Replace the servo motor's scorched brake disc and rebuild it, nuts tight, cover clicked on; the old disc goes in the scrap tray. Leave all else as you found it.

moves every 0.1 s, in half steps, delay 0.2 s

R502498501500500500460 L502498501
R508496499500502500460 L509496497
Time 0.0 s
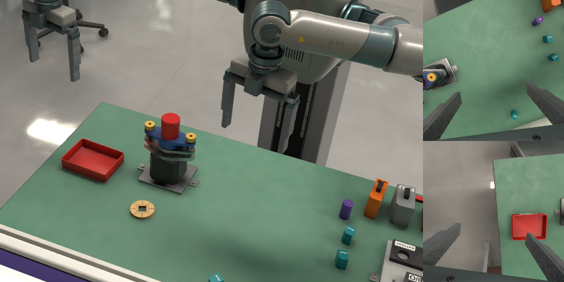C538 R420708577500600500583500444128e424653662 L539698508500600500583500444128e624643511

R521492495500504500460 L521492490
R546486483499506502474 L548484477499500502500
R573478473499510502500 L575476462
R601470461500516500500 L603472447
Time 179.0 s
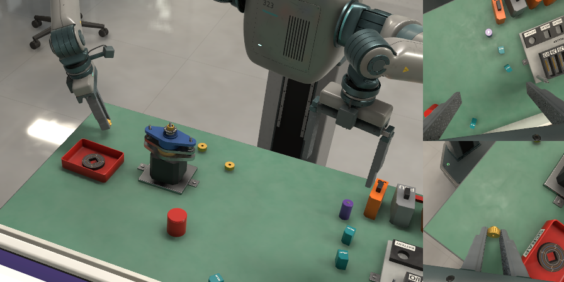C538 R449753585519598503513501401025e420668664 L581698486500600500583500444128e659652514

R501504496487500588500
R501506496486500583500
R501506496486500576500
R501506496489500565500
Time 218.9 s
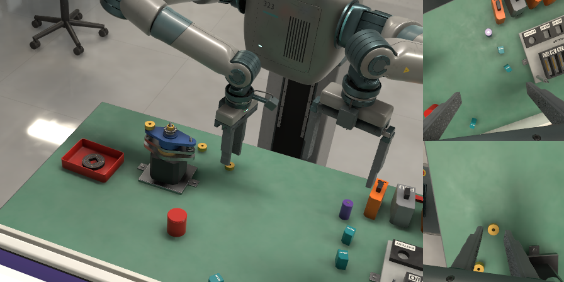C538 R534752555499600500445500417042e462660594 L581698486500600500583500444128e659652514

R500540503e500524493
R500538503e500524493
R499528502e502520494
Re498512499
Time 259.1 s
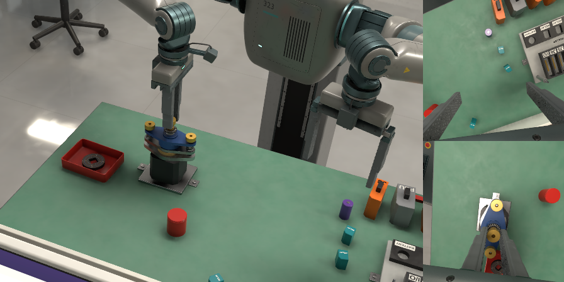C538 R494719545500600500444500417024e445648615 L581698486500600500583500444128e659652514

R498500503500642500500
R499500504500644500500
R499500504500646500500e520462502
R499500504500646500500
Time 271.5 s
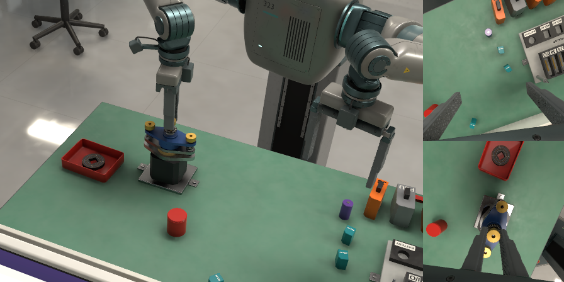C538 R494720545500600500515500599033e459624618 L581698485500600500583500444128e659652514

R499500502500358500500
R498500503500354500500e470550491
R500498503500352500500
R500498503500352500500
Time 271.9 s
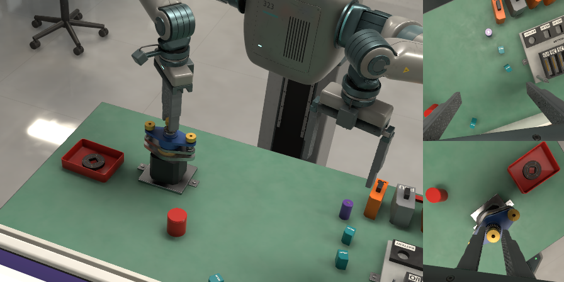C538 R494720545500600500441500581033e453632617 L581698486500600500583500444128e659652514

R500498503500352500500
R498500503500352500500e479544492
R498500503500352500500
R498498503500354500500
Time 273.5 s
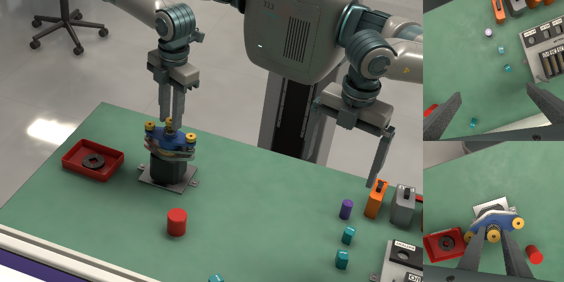C538 R494720545500600500583500444033e443657614 L581698486500600500583500444128e659652514

R500498503500358500500
R500498503500364500500
R499498502500402500500
R498500503
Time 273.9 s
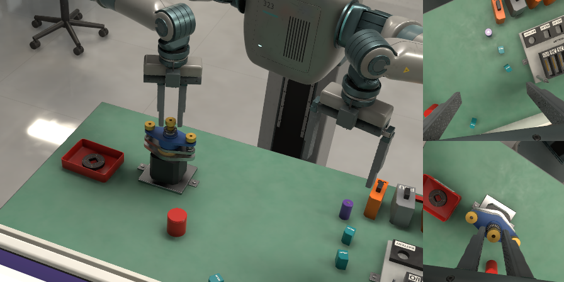C538 R494720545500600500597500525033e443661613 L581698485500600500583500444128e659651514

R498500503499484502500
R500498503
R500498503
R500498503500500500500
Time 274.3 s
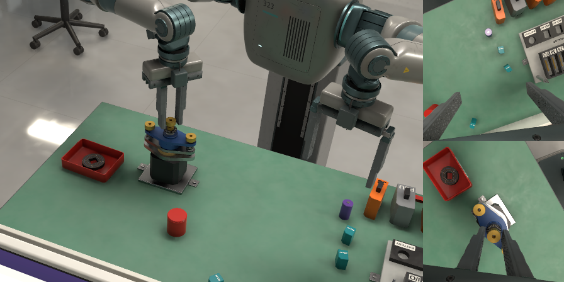C538 R494720545500600500589500546033e443662612 L581698485500600500583500444128e659652514

hold
R500498503500522500468
R500498503500566500500e503484502
R500496503500608500500
R499496502500632500500
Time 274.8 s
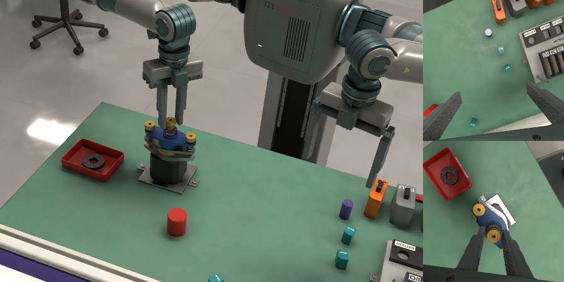C538 R494720545500600500592500540025e443661612 L581698485500600500583500444128e659652514

R498496503498640499500
R498496503497640500500
R498496503500640500500e505476503
R498496503500640500500
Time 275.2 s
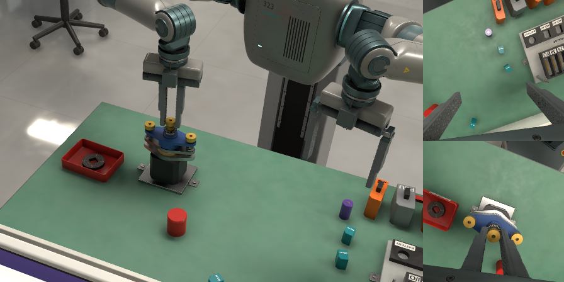C538 R494720545500600500593500464025e443658613 L581698486500600500583500444128e659652514

R499496502500642500500
R499496502500642500500e509468504
R498496503500642500500
R498496503500642500500
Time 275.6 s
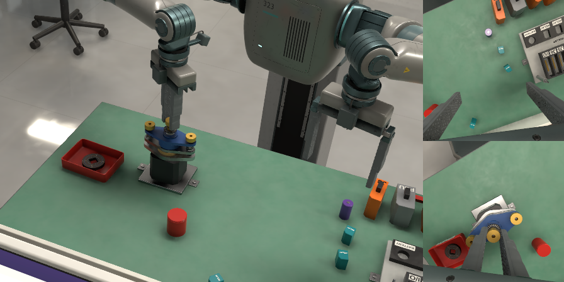C538 R494720545500600500534500406025e444653614 L581698486500600500583500444128e659652514

R498496503500640500500
R498496503500640500500
R498498503500640500500e514468500
R498498503500642500500
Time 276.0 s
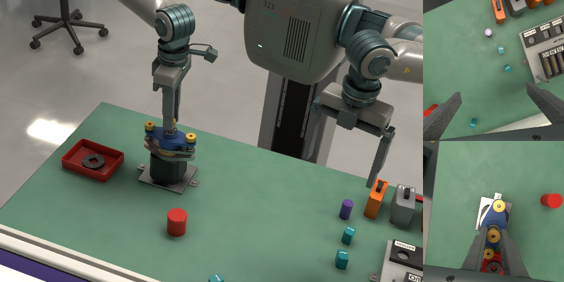C538 R494720545500600500452500412025e446647616 L581698485500600500583500444128e659652514

R498498503500642500500
R498498503500642500500e519464501
R499498504500644500500
R499498504500646500500
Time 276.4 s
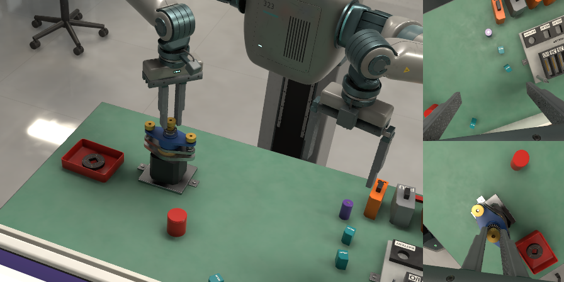C538 R494720545500600500402500479025e448641616 L581698486500600500583500444128e659652514

R499498504500648500500
R499498504500648500500e529456501
R499498504500648500500
R499498504500648500500
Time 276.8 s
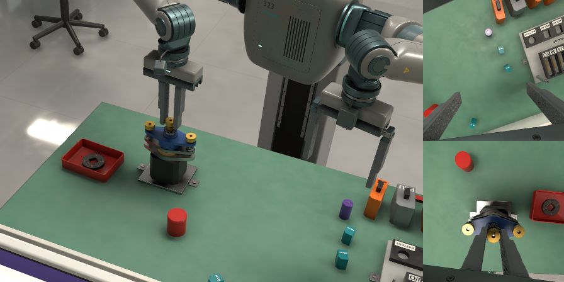C538 R494720545500600500422500563025e452634617 L581698485500600500583500444128e659652514

R499498504500648500500
R498498503500618500500
R498498503500568500510
R498498503500496500508e503502495
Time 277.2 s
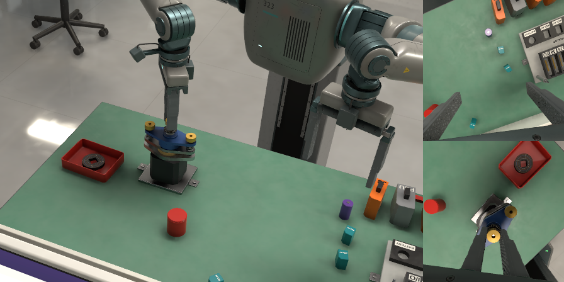C538 R494720545500600500500500600025e457626618 L581698485500600500583500444128e659652514

R500498503500426500500
R500498503500380500500
R500498503500358500500
R499498502500354500500
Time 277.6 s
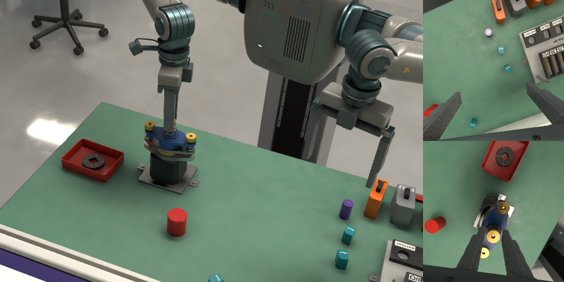C538 R494720545500600500492500600033e456628618 L581698486500600500583500444128e659652514

R500498503500352500500e474548492
R500498503500352500500
R499498504500352500500
R498498503500354500500e480544491
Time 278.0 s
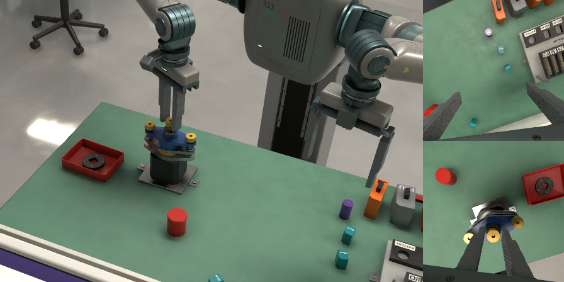C538 R494720545500600500418500557033e451636617 L581698485500600500583500444128e659652514

R498500503500356500500
R499500502500358500500
R500500503500358500500e489536492
R500498503500360500500
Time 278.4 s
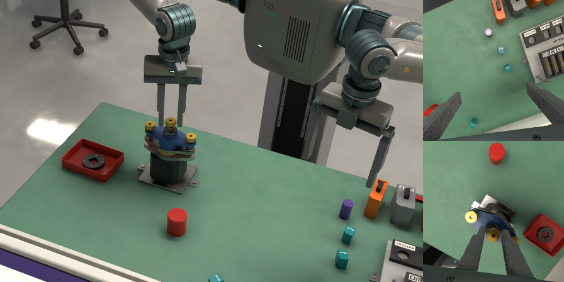C538 R494720545500600500404500473033e447643616 L581698486500600500583500444128e659651514

R500498503500360500500
R500498503500360500500
R499500504500358500500e491534491
R498498503500358500500
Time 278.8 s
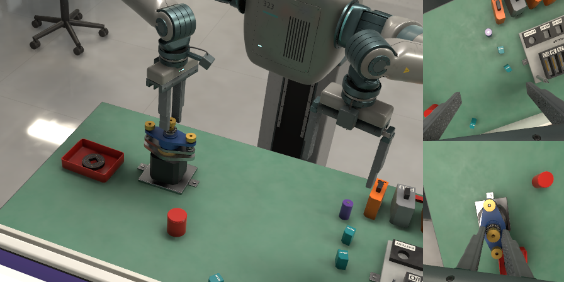C538 R494720545500600500457500410033e445649615 L581698486500600500583500444128e659652514

R500498503500360500500
R500498503500360500500
R500500503502360501500e497530491
R498498503502360501500
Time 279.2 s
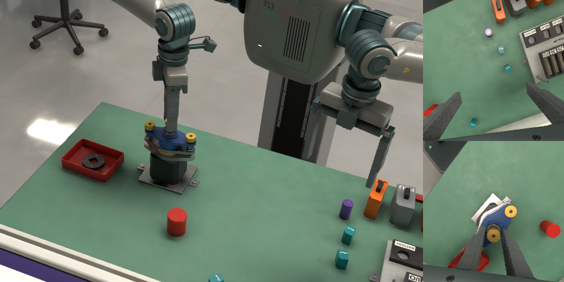C538 R494720545500600500541500409033e444655614 L581698486500600500583500444128e659651514

R499498502500360500500
R499498504500358500500e496526495
R499500504500358500500
R498498503500362500500
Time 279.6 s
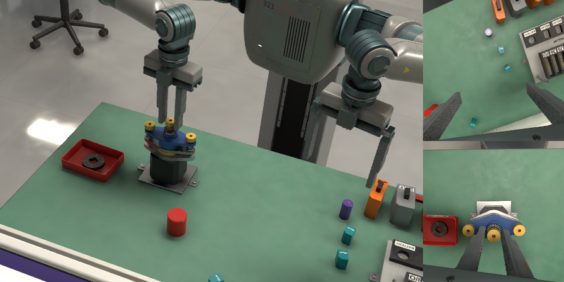C538 R494720545500600500596500470033e443659613 L581698485500600500583500444128e659652514

R500498503500398500500
R500498503500448500467
R500498503499518502500e503492500
R499498502499580502500
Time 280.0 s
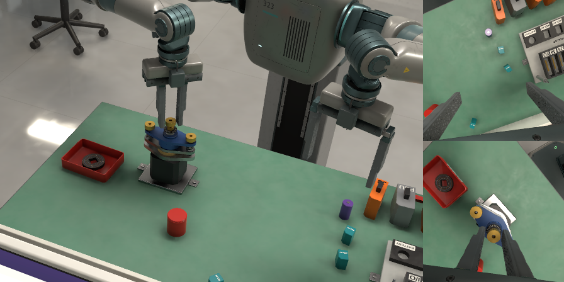C538 R494720545500600500591500542033e443663612 L581698485500600500583500444128e659652514

R499498502500620500500
R499498502500638500500e505476503
R499498502500640500500
R499498502499642502500
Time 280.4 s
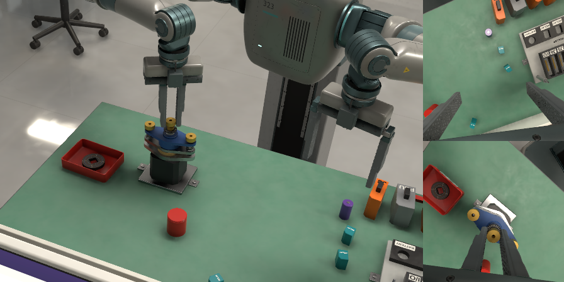C538 R494720545500600500600500498025e443659613 L581698486500600500583500444128e659652514

R499498502499642502500
R499498502499642502500e506476502
R498498503500640500500
R498498503500640500500e508472503
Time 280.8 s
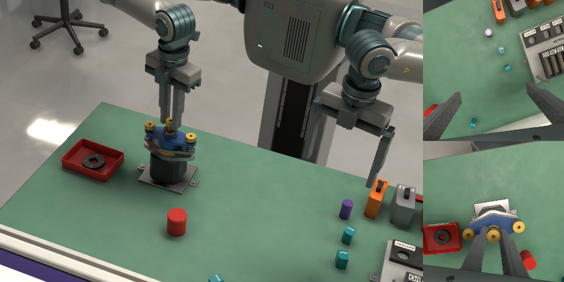C538 R494720545500600500564500423025e444655614 L581698486500600500583500444128e659652514

R498498503500640500500
R498498503500642500500
R498498503500642500500e512472501
R498498503500642500500
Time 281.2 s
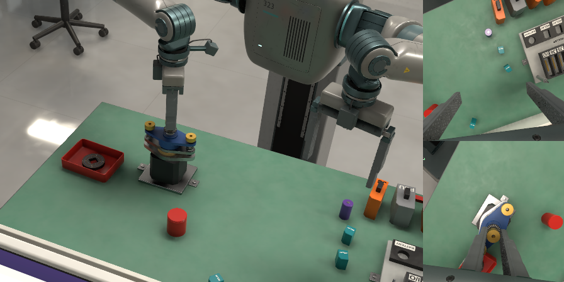C538 R494720545500600500484500401025e445650615 L581698485500600500583500444128e659652514

R498500503500640500500e516466501
R498500503500640500500
R498500503500640500500
R499500504500644500500e519464501
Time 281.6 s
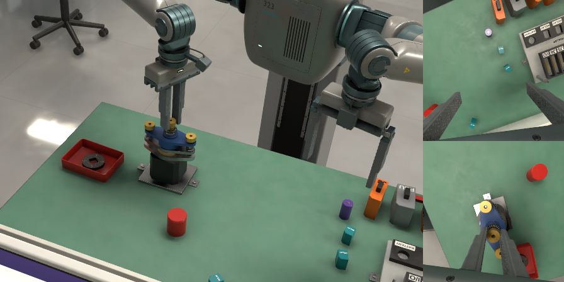C538 R494720545500600500415500448025e447644616 L581698486500600500583500444128e659652514

R499500504500646500500
R499500504500648500500
R499500504500644500500
R499500504500632500500e524462500
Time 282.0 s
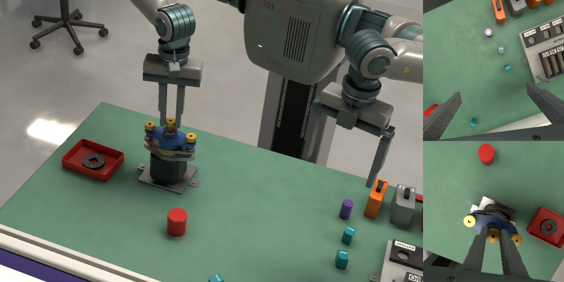C538 R494720545500600500405500531025e450637617 L581698486500600500583500444128e659652514

R498498503500616500500
R498498503500596500500
R498498503500578500500
R498498503500550500500
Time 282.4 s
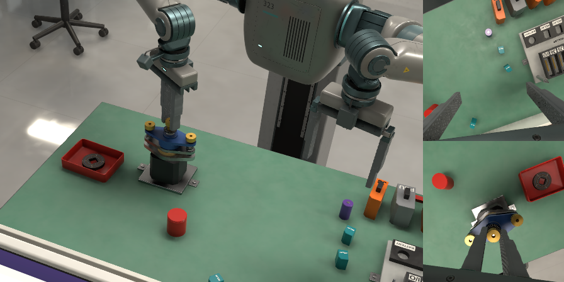C538 R494720545500600500453500588025e454631618 L581698486500600500583500444128e659652514

hold
R500498503500508500500
hold
hold
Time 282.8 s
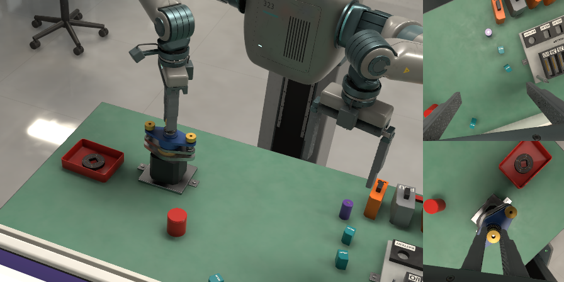C538 R494720545500600500479500598025e455629618 L581698485500600500583500444128e659652514

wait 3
R502498504
hold
hold
R502498504500548500500
R502498504500594500500
R500498503500620500500e536462498
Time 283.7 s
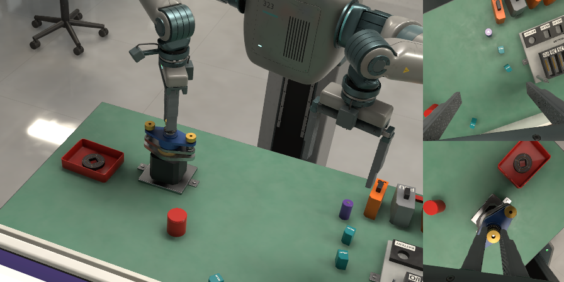C538 R494720545500600500481500598025e455628618 L581698485500600500583500444128e659652514

R498498503500612500500
R498498503500576500500
R498498503500538500500
hold
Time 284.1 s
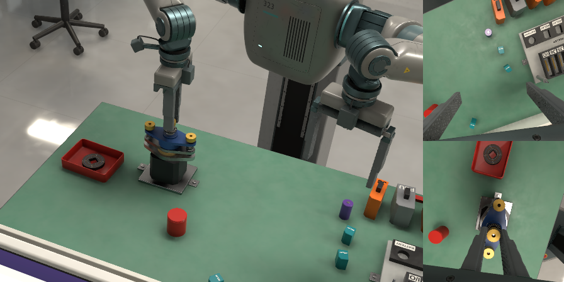C538 R494721545500600500543500590025e461622618 L582698485500600500583500444128e659652514

hold
hold
R499498504500504500518
hold
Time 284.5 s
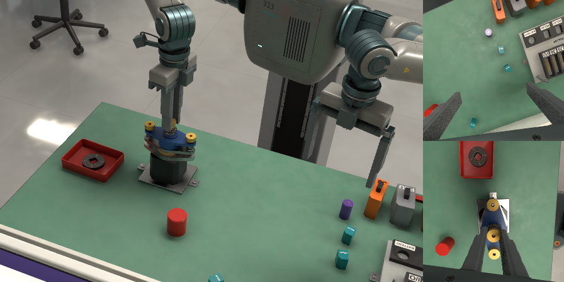C538 R494721545500600500551500586024e461622618 L581698485500600500583500444128e659652514

hold
hold
R500496503
R500486503
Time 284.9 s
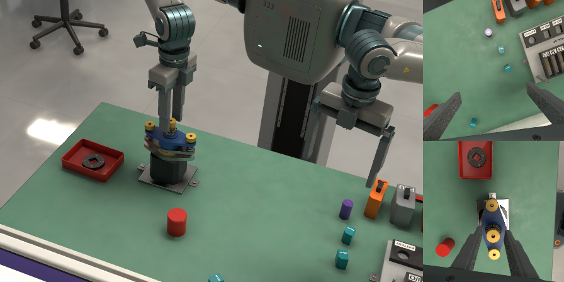C538 R494720545500600500552500585042e461622618 L581698486500600500583500444128e659652514

R500472500
R501450496500498500500
R502434487
R506440467500498500500
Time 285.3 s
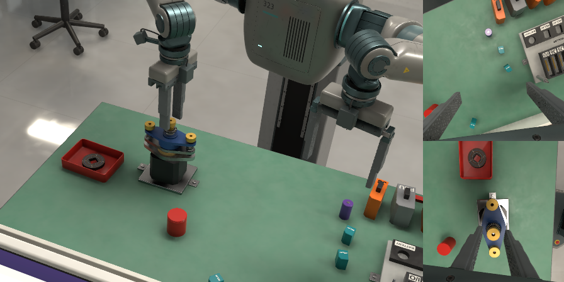C538 R494716545500600500552500585042e462620619 L581698485500600500583500444128e659652514

R509460445500496500524
R514496420500494500500
R518528401500494500500
R518558393500494500500
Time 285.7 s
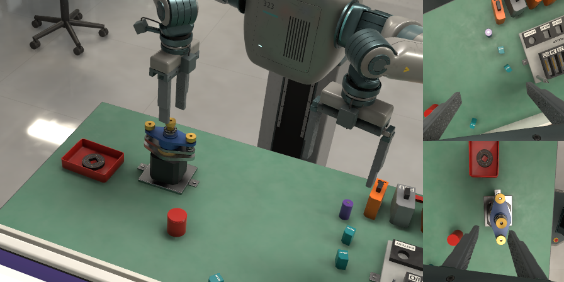C538 R496709536500600500550500587066e467621614 L581698486500600500583500444128e659652514

R517574395497492500500
R517584399497490500500
R516590404497490500500
R515594413497492500500
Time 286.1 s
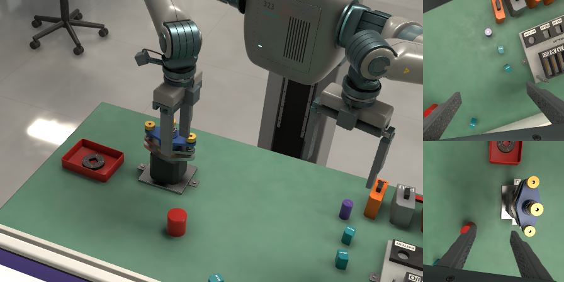C538 R499720517500600501546499589066e475634597 L581698485500600500583500444128e659652514

R512596420497494500500
R510586436497494500500
R506574453
R504554473497496500500
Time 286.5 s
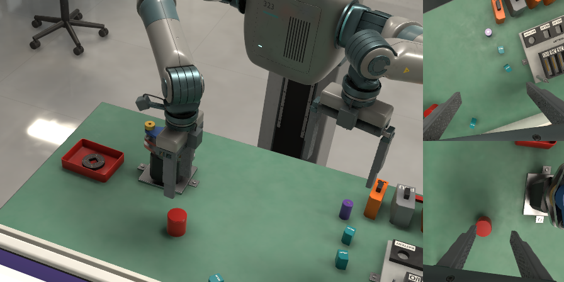C538 R501737502501600501542499591066e483651584 L581698485500600500583500444128e659652514

R501536488
R500518497
hold
R499500502499500502500
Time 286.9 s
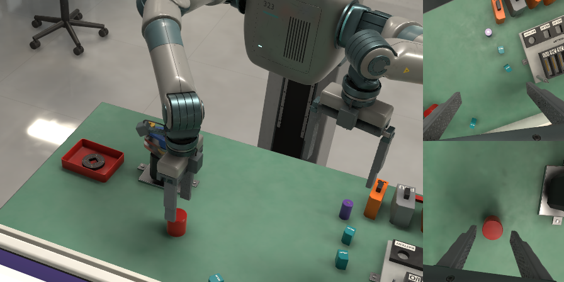C538 R502745498500600500540499591066e486658580 L581698486500600500583500444128e659651514

hold
R500498503
hold
R499504504
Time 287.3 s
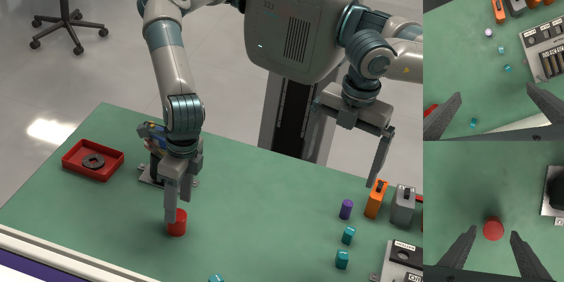C538 R502745498500600500540500591066e486658580 L581698485500600500583500444128e659652514

R499512504
R499528504
R500540503
R500544503e496546492
R499540502
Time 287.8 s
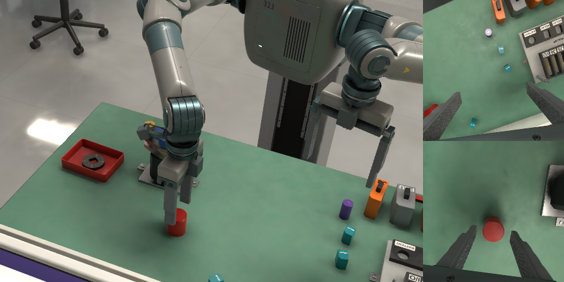C538 R502748498500600500540500591066e486661580 L581698486500600500583500444128e659652514

R498532503
R498520503
R500510503
hold
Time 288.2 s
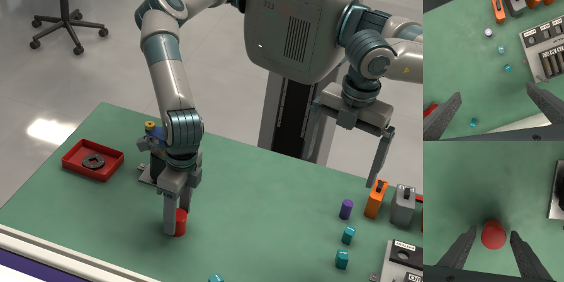C538 R502755498500600500540500591066e485666579 L581698485500600500583500444128e659651514

hold
hold
R499496504500500500470
hold
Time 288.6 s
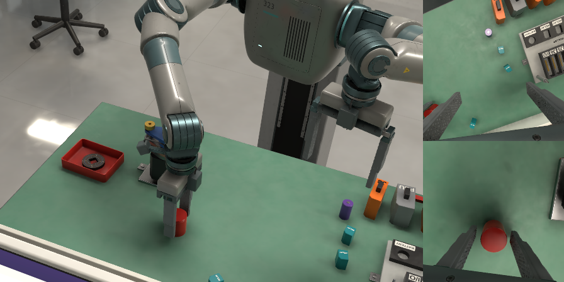C538 R502756498500600500540500591066e485666579 L581698485500600500583500444128e659651514

hold
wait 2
R499498502498500499492
hold
hold
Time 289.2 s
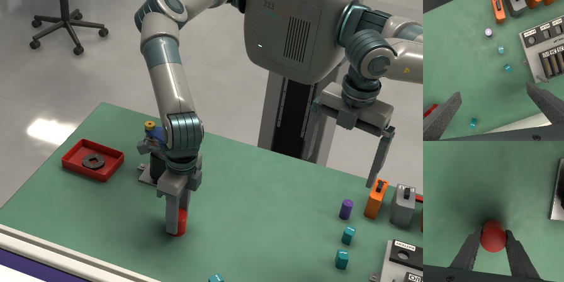C538 R502756498500600500540500591044e485666579 L581698485500600500583500444128e659651514

hold
R501488506
R501474506
R499452504
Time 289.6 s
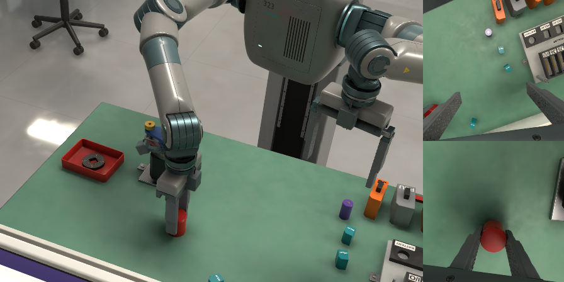C538 R502756498500600500540500591044e485666579 L581698485500600500583500444128e659651514

R499432504
R499412509
R497394518500498500500
R495386535500496500500
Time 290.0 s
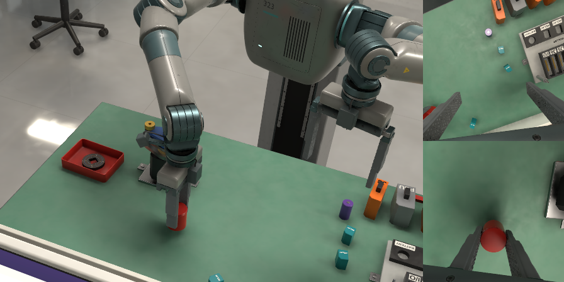C538 R502748498500600500540500591044e484660581 L581698485500600500583500444128e659651514

R491382555500494500500
R488388572500492500500
R487394586503490500500
R484406596503488500500
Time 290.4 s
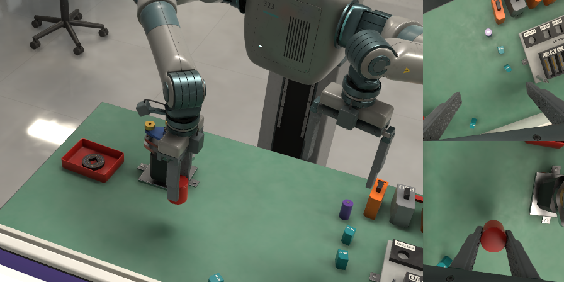C538 R501728504500600499538501592044e479645589 L581698485500600500583500444128e659651514

R483416605503488500500
R480428616501488498500
R480440620501488498500
R480460616501488498500
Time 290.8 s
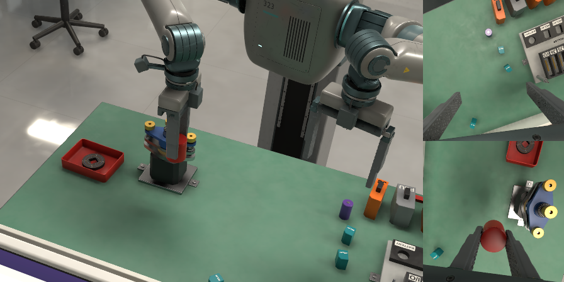C538 R498712520499600499532501595044e469631603 L581698485500600500583500444128e659651514

R483480605503490500500
R486506583e463484552
R490524559503496500500
R495532535
